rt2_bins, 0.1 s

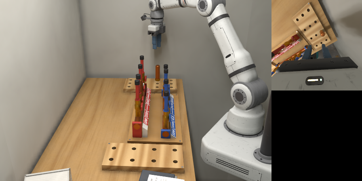R 639 -198 249, 0 0 -100, 7 -100 0, 35. Base. Camera -246 1136 749, 55 -71 -43, -80 -61 -2

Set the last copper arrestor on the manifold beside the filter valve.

0 130 121 119 128 127 142 173 128 128 128
